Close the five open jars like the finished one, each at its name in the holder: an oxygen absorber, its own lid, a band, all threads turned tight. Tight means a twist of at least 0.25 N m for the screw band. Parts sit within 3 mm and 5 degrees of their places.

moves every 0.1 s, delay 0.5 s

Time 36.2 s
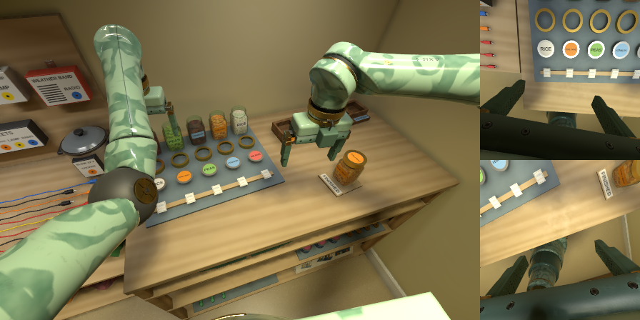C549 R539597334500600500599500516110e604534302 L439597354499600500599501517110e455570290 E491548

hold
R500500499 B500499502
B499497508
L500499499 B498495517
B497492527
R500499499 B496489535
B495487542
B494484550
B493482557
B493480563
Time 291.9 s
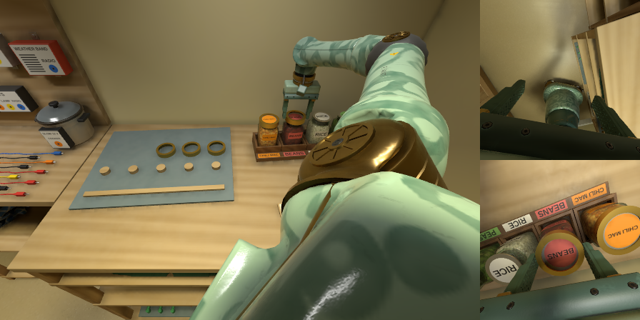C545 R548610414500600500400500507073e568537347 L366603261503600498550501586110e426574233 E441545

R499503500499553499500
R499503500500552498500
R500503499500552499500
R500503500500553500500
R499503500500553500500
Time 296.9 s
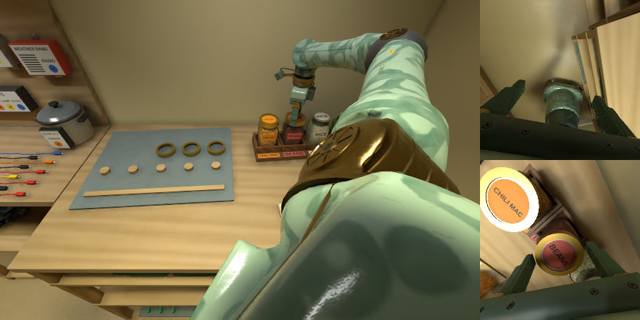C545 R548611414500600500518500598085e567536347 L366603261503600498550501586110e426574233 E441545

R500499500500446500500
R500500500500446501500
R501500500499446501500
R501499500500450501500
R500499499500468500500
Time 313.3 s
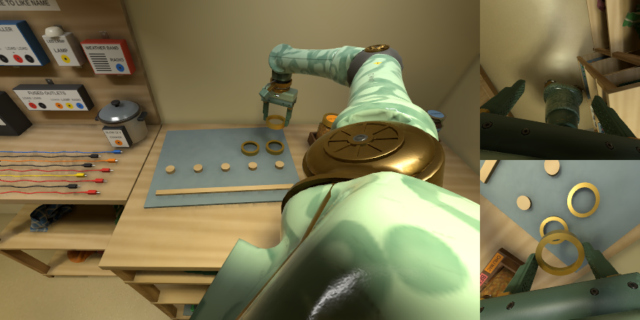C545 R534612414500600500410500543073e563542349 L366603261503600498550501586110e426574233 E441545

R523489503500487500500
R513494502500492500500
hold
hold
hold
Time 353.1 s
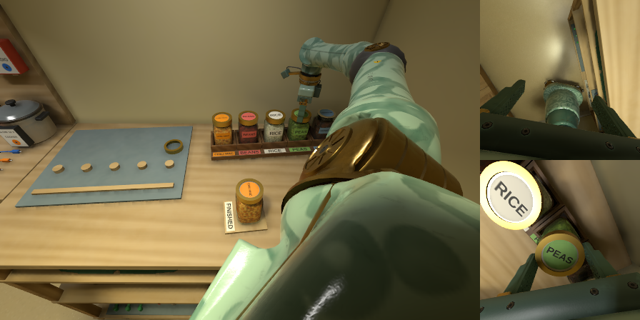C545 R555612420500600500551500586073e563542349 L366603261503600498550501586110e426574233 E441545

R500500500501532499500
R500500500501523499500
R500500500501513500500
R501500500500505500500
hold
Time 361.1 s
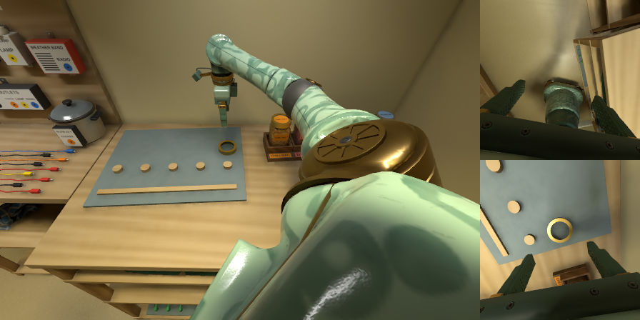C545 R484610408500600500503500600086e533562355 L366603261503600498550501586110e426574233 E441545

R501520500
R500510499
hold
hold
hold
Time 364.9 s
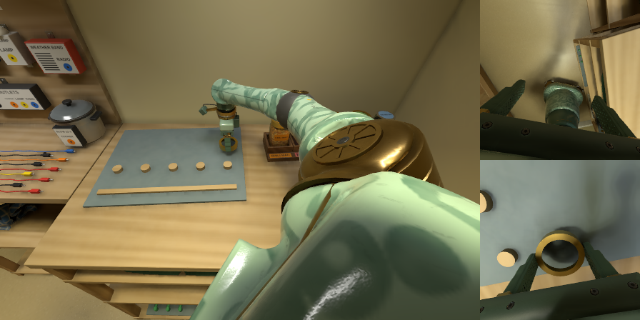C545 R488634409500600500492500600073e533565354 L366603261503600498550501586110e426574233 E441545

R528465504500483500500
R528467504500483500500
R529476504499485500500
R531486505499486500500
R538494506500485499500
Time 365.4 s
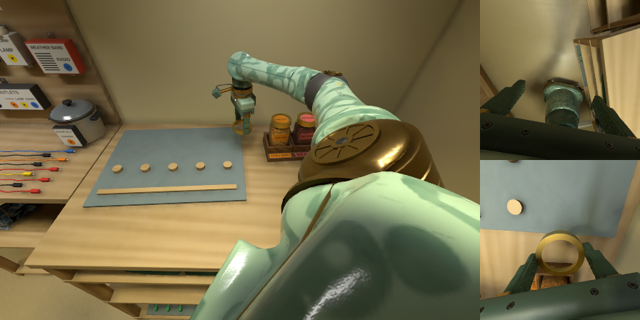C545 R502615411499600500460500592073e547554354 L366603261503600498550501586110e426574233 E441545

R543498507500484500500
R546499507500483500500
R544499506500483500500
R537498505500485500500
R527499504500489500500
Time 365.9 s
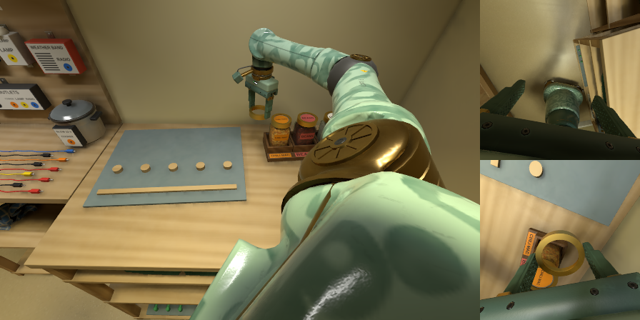C545 R519604414500600500435500576073e557546352 L366603261503600498550501586110e426574233 E441545

R515499502
hold
hold
hold
R500500500500499500500 B499499500
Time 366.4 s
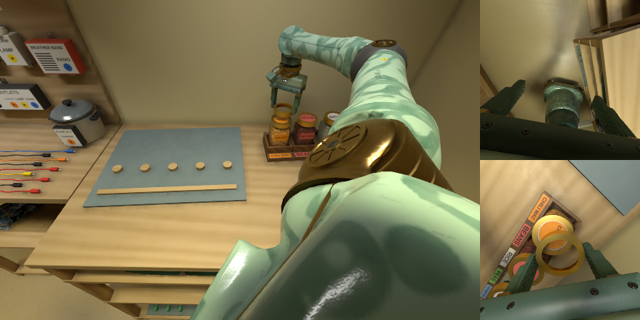C545 R540604417500600500417500555073e563540349 L366603261503600498550501586110e426574233 E441545

B495497500
R500499500500500500500 B488494500
B482490500
B477487499
R502500499 B472484499
B467481499
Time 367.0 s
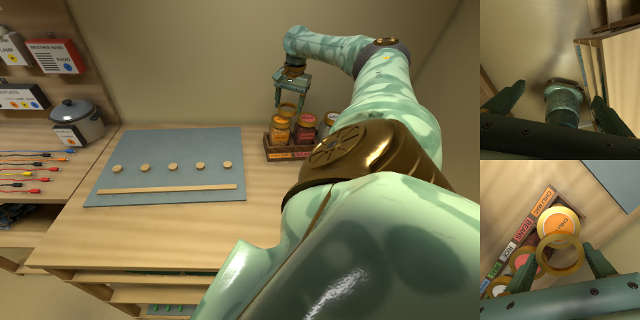C545 R541604418500600500415500553073e564540349 L366603261503600498550501586110e427574233 E441545

B464479500
B462478499
B460477499
B459477499
B459477499
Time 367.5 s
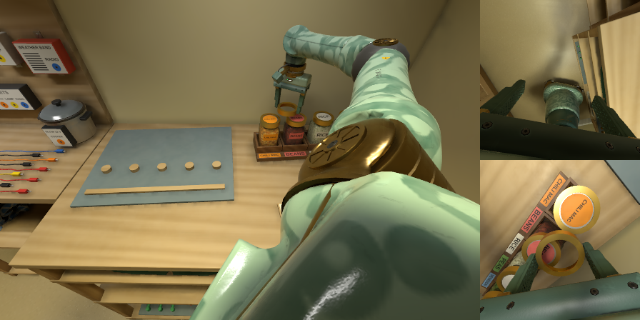C545 R541604418500600500416500554073e566540349 L366603261503600498550501586110e429574233 E441545

B460478499
B462479499
B466480499
B470482500
B474485500
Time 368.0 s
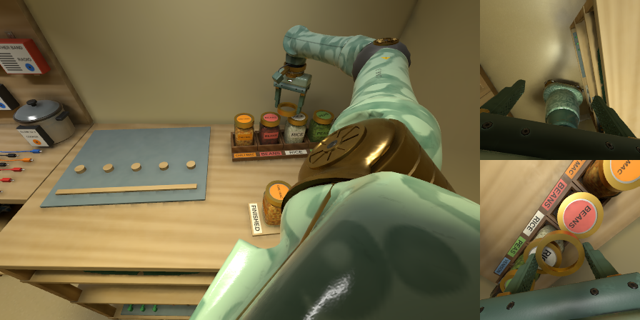C545 R541604418500600500416500554073e566540349 L366603261503600498550501586110e428574233 E441545

B478488499
B484491499
B490494500
hold
hold
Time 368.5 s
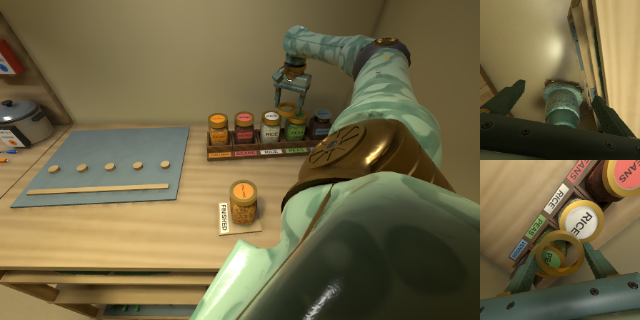C545 R541604418500600500416500554073e565540349 L366603261502600498550501586110e427574233 E441545

hold
hold
hold
hold
hold
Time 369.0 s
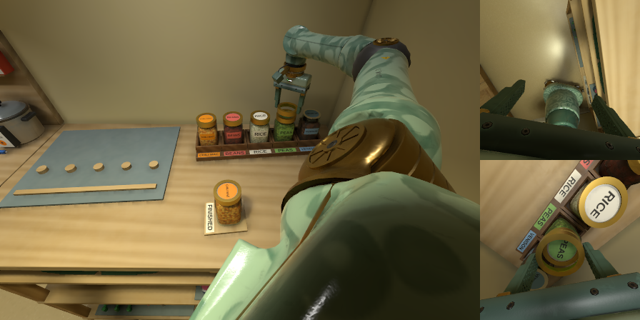C545 R541604418500600500416500554073e563540349 L366603261502600498550501586110e425574233 E441545

R502499500500499500500
R511499501500495500500
R522500502500489500500
R530500504500485500500
R533499504500484500500
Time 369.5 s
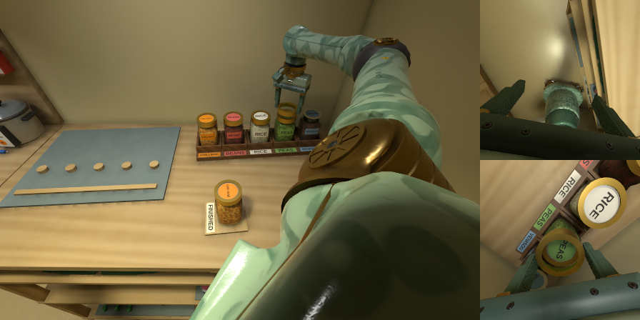C545 R541604418500600500416500554073e564540349 L366603261503600498550501586110e426574233 E441545

R534499504500484500500
R533499505500484500500
R529500504499485500500
R523500503500488500500
R514499502500493500500
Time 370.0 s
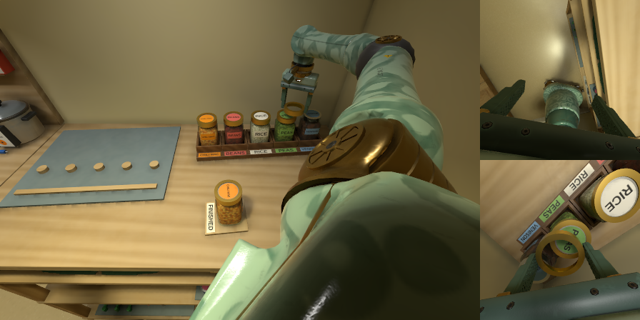C545 R551604419500600500408500538073e565538348 L366603261503600498550501586110e426574233 E441545

hold
hold
hold
R499504498507500497500
R498510493513500496500
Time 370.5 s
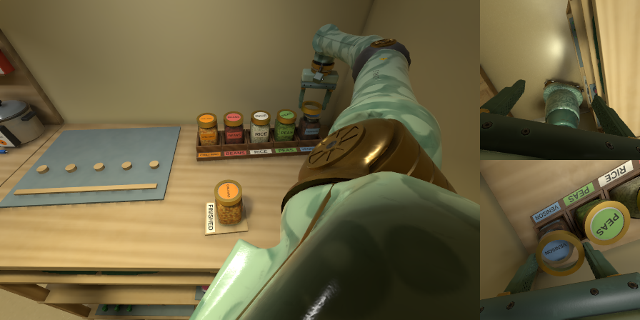C545 R566604421500600500401500514073e563541349 L366603261503600498550501586110e426574233 E441545

R500512490509500498500
R501509494
R500507501
R500504503
R501502503
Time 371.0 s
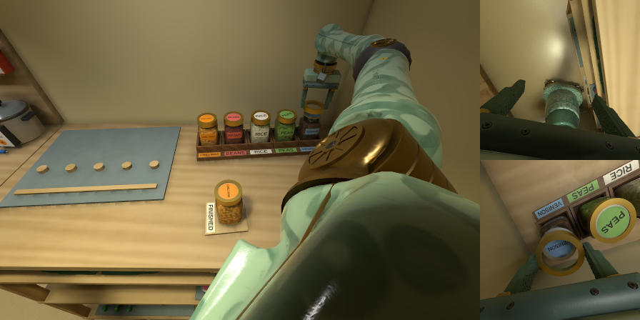C545 R566605421503600507401502513073e569532345 L366603260503600497550501586110e426574232 E441545

R501501504498500500500
R500502505494500502500
R499503503490500503500
R500504499492500502500
R500504496496500501500
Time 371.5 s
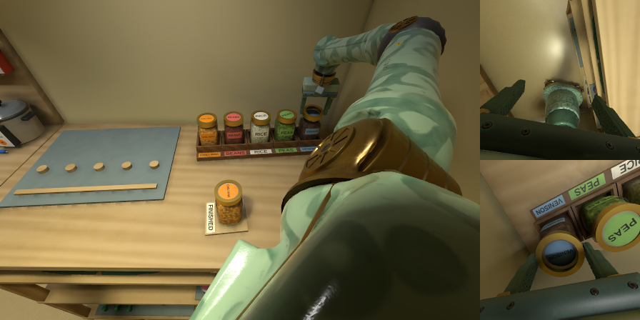C545 R566609420504599512401502513073e570531345 L366603261503600498550501586110e426574233 E441545

R499503497
hold
hold
hold
R499502500500522500500
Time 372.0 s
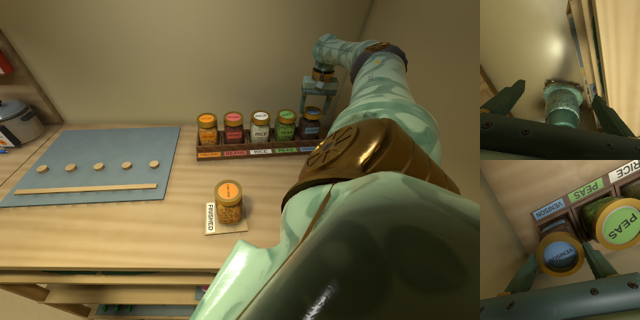C545 R566610421501600500401501513073e563542349 L366603261503600498550501586110e426574233 E441545

R499503500500544500500
R499503500501553499500
R500503500500554499500
R500503499500555499500
R500503499500555498500
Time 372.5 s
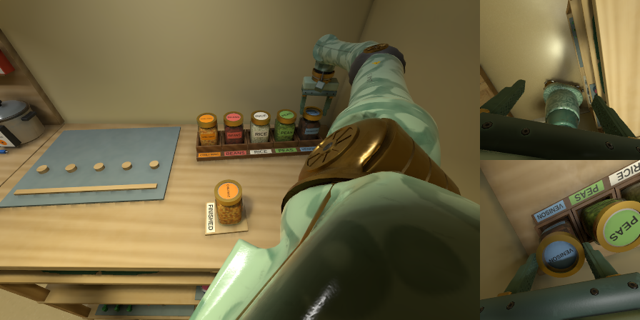C545 R566610421500600500401500516072e563542350 L366603261503600498550501586110e426574233 E441545

R501503499500554499500
R500503499500554499500
R500503499499555499500
R500503499499554499500
R500502498500554499500
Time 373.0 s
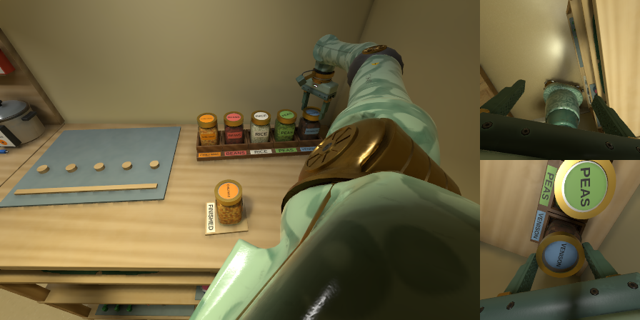C545 R566610421500600500459500591072e563542350 L366603261503600498550501586110e426574233 E441545

R499502498500555499500
R500502498500555500500
R499502498500555500500
R499502498499554500500
R499502498499554499500
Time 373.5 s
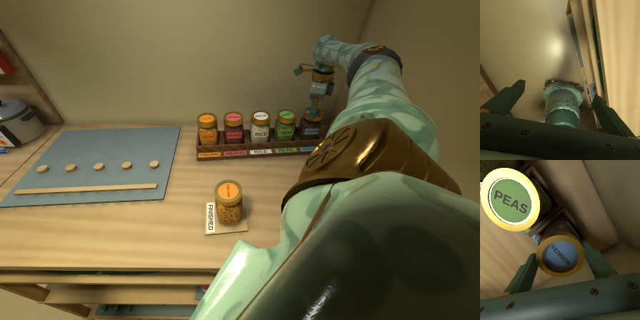C545 R566610421500600500554500584072e563543350 L366603261503600498550501586110e426574233 E441545

R499502499500555499500
R499502499500555499500
R500502499500555499500
R500502499500554499500
R499502499500554499500
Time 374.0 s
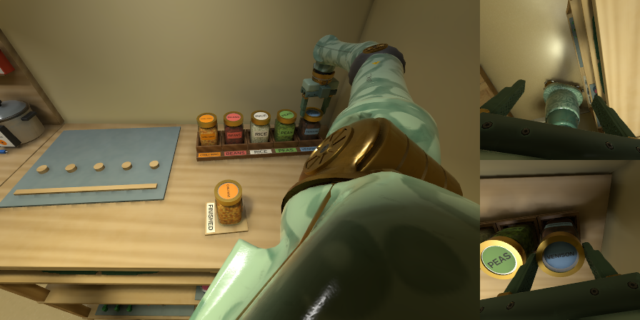C545 R566611421500600500600500500072e563543350 L366603261503600498550501586110e426574233 E441545

R499502499500555499500
R499502498500555499500
R500502498500555499500
R500502498499554499500
R499502499499550499500
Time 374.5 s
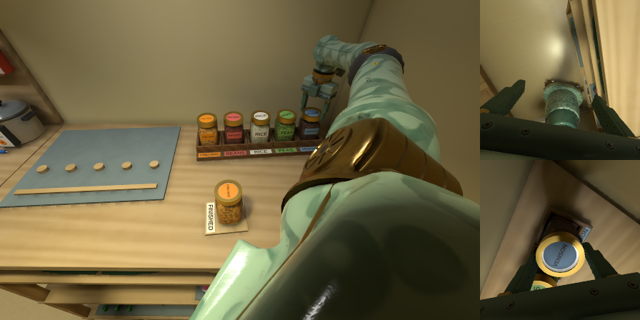C545 R566611421499600500553501415072e563542350 L366603261503600498550501586110e426574233 E441545

R499502498499533499500
R498502498499512500513
hold
hold
R500499499
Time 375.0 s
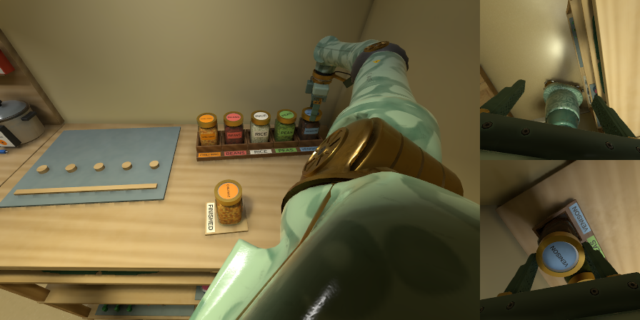C545 R566611421500600502458501409072e563542349 L366603261503600498550501586110e426574233 E441545

hold
hold
hold
R501500500500478500500
R501500500500456501500
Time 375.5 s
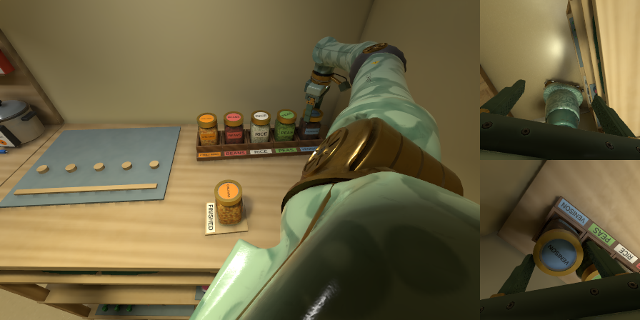C545 R566612421500600501441501419085e563542349 L366603261503600498550501586110e426574233 E441545

R500499500500448501500
R500499499500446501500
R501499499500446500500
R501499499499446500500
R500500500499446501500
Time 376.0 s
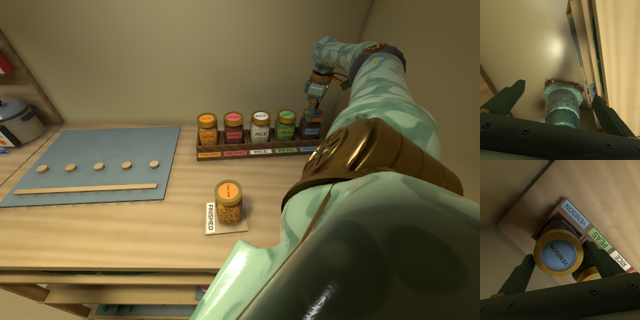C545 R566612421500600501469500405085e563542349 L366603261503600498550501586110e426574233 E441545

R500500500500446501500
R501499500500447501500
R501499499500446500500
R500500499500446501500
R501499499499446501500
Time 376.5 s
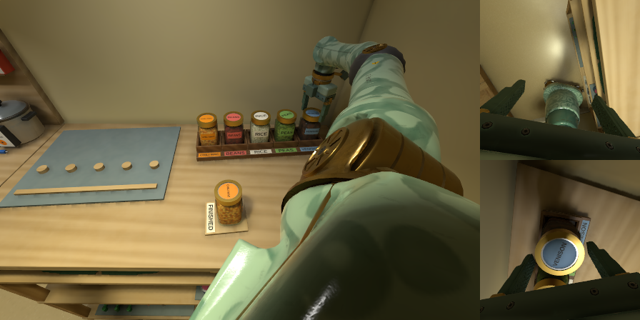C545 R566612421500600500564500423085e563543350 L366603261503600498550501586110e426574233 E441545

R501499500499446500500
R501500500500446500500
R500500499500447501500
R501499499500446501500
R501499500500446501500
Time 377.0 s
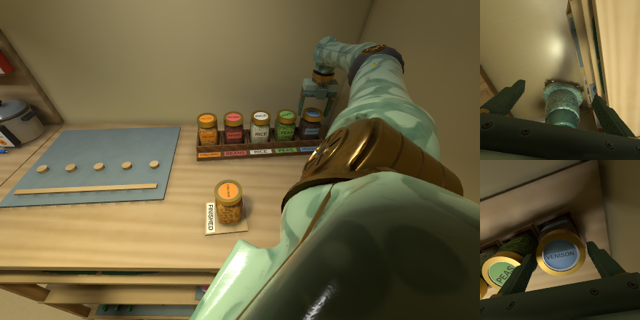C545 R566611421499600500599501511085e562543350 L366603261503600498550501586110e426574233 E441545

R500500500500446501500
R500500500500446500500
R501499500500447500500
R501499500499446501500
R500500500499447501500
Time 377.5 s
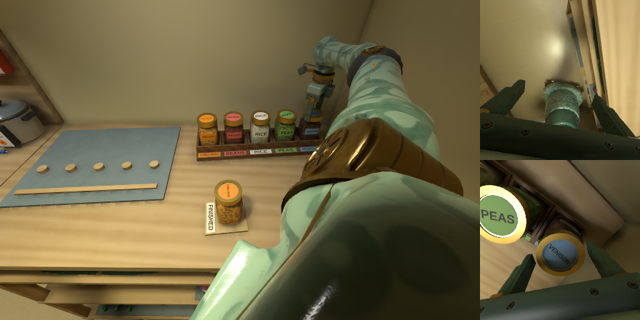C545 R567611421500600500544500590085e562543350 L366603261503600498550501586110e426574233 E441545

R500500499500446501500
R501499499500446501500
R501499499500446500500
R501500500500451501500
R501500500500468501500
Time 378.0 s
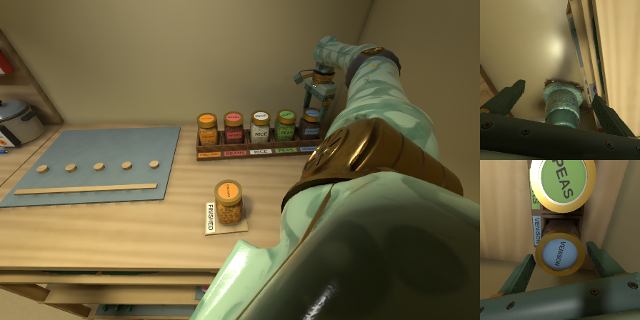C545 R566612421500600499448501585085e562544350 L366603261503600498550501586110e426574233 E441545

hold
hold
R500499500500500500500
R500499500500500500480
hold
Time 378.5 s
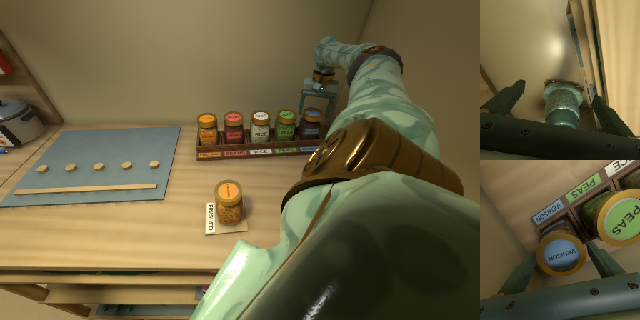C545 R567612421500600500401500516085e563543350 L366603261503600498550501586110e426574233 E441545

hold
hold
R501500499500512499500
R501500499500532499500
R500500499500547499504
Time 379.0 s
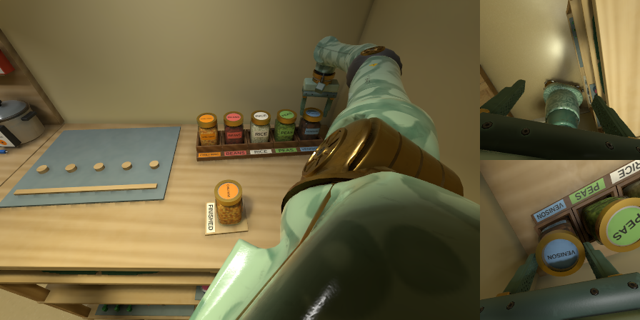C545 R567611421500600500401500514073e562543350 L366603261503600498550501586110e426574233 E441545

R500500499500551499500
R500500499501552499500
R500500499500552499500
R500500499500551499500
R500500499500552499500
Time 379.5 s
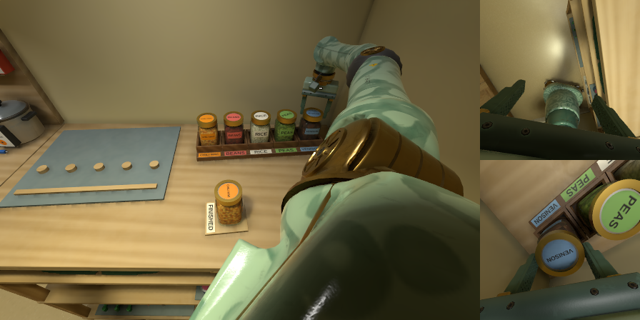C545 R567612421500600500415500552073e562544350 L366603261503600498550501586110e426574233 E441545

R500500499500553499500
R500500499500553499500
R500500499500552499500
R500500499500552499500
R500500499500553500500
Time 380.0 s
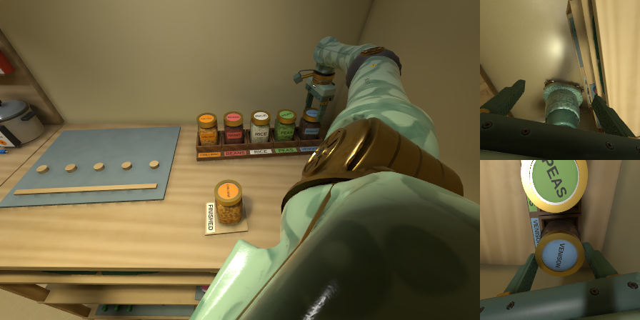C545 R567612421500600500494500600073e562543350 L366603261503600498550501586110e426574233 E441545

R500500499501552500500
R500500500500549499500
R500500500500545499500
R500500500500539499500
R501500499500532499500
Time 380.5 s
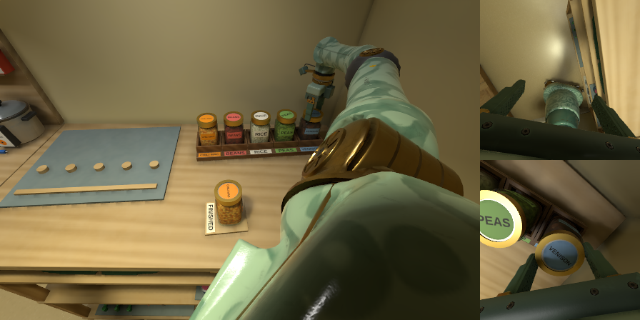C545 R567612421500600499580501561073e562544350 L366603261503600498550501586110e426574233 E441545

R501500499501522500500
R501500500501513500500
hold
hold
R501500500500493500500
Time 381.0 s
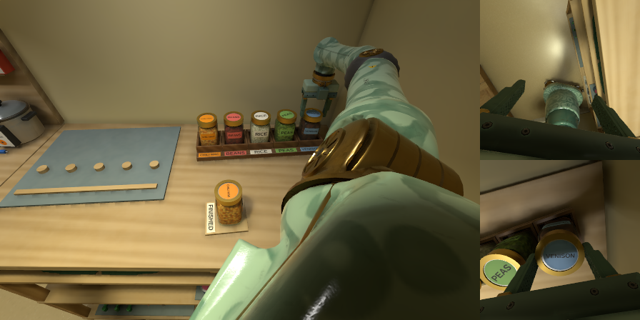C545 R567612421499600499599501490074e562544350 L366603261503600498550501586110e426574233 E441545

R501500500500486500500
R501500500500489500500
R500500500500496500513
hold
R500500500500499500500
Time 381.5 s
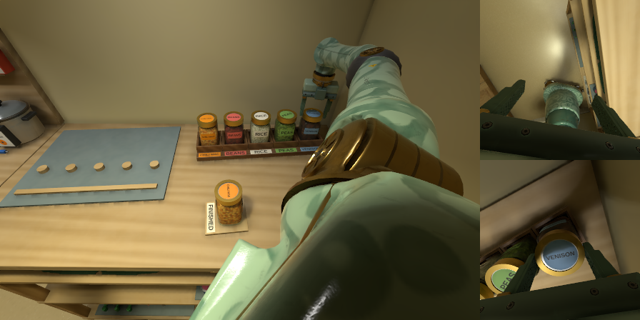C545 R567612421499600500599501483073e562544350 L366603261503600498550501586110e426574233 E441545

hold
R500497499
R500489499
R498480499500501499500
R488479493500502499500
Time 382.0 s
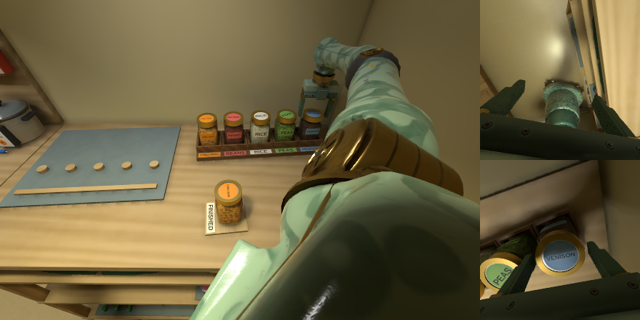C545 R567612421499600500600501493086e562544350 L366603261503600498550501586110e426574233 E441545

R476482485500504500500
R466484477500505500500
R459483473500506500500
R457483473499506500500
R458484475499506500500
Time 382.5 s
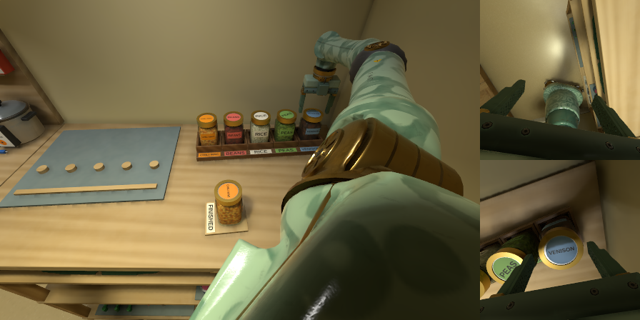C545 R564606420500600500600500492086e564538349 L366603261503600498550501586110e426574233 E441545

R466487480500505500500
R475490485500503501500
R486495491
hold
hold
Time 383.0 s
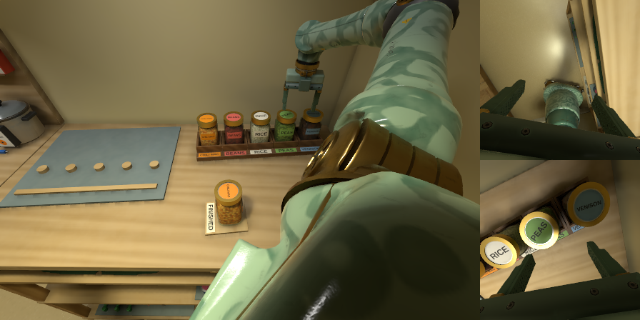C545 R544597408501600500598499482086e567519344 L366603261503600498550501586110e426574233 E441545

hold
R500499500
hold
hold
hold
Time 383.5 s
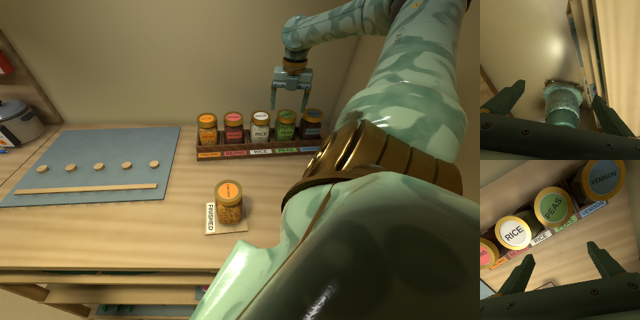C545 R537595403500600500598500479086e567515342 L366603261503600498550501586110e426574233 E441545

hold
hold
hold
hold
hold
